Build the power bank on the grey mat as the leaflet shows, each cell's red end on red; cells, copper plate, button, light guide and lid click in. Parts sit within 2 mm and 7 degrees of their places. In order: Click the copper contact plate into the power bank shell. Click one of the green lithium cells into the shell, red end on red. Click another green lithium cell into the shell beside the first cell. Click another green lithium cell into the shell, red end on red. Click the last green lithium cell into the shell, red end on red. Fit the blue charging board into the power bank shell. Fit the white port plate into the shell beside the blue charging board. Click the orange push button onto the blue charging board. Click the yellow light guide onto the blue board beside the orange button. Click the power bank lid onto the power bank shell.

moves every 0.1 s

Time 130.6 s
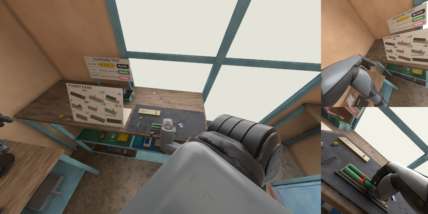C549 R509672349504598519511481598010t516532624i525559624m506559625r486543556e577612265 L383573287500600500569500428096t517513622i529394623m506393625r482393621e383565188 E456549

R498503500
R499503500
R500504500
R501503500
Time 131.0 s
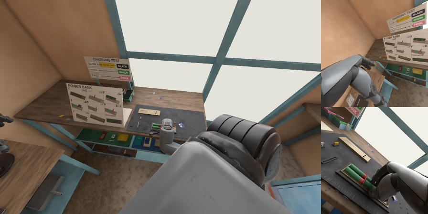C549 R508673349504598519511481598010t516532624i525560624m506559625r486543556e577613265 L383573287500600500569500428096t517513622i529394623m506393625r482393621e383565188 E456549

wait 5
R500500500
hold
hold
hold
R500500500
hold
hold
hold
Rt501512497i500496499m500493497
Rt500503499i500499499m500498499
Rt500499500i500501500m500501500
Rt500499500i500501500m500501500
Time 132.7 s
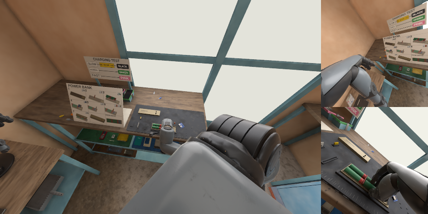C549 R508673349504598519511481598013t516531624i525561624m506560625r486543556e577613265 L383573287500600500569500428096t517513622i529394623m506393625r482393621e382565188 E456549

Rt500498500i500502500m500502500
Rt500498500i500503500m500503500
Rt500495499i501506500m500507499r500499502
Rt500497500i501507501m500507500r500498506
Ri501508501m500506500r500497506
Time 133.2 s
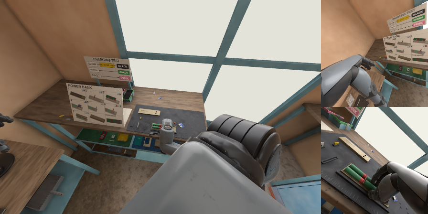C549 R508673349504598519511481598021t516527624i525563624m506566624r487542559e577613265 L383573287500600500569500428096t517513622i529394623m506393625r482393621e383565188 E456549

Ri501508501r500498506
R501499502499500500500i501508502m500503501r500500505
R501496503494502501500r500500504
R501493502489503503500i501506501m500499500
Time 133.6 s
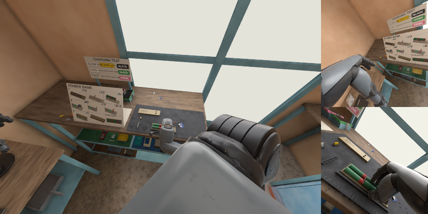C549 R508672349503599515512485598026t516526624i526570625m506569625r487540566e576613265 L383573287500600500569500428096t517513622i529394623m506393625r482393621e383565188 E456549

R499490498488503503500i500501500m500497500
R498490494489502502500i500496500
R497497492i500495500
R498505492498500500500
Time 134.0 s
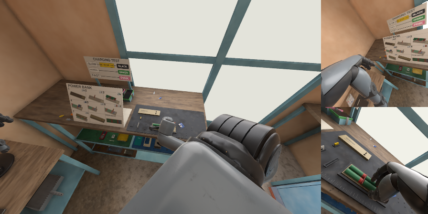C549 R508669346500600501515499599024t516526624i525568625m506567625r487540567e575614266 L383573286500600500569500428096t517513622i529394623m506393625r482393621e383565188 E456549

R499510496
R500511500
Ri500499499
hold
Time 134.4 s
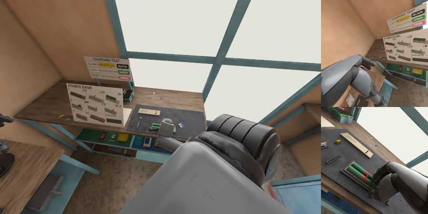C549 R507671346500600501515499599023t516526624i525567625m506566624r487540567e574614265 L383573287500600500569500428096t517513622i529394623m506393625r482393621e382565188 E456549

Rm500501501
hold
R500502499t501502499i500501500
R500492499t501507498i500499500m500499500
R505482501499499501500t501512497i500496499m500496499r500500497e509495502
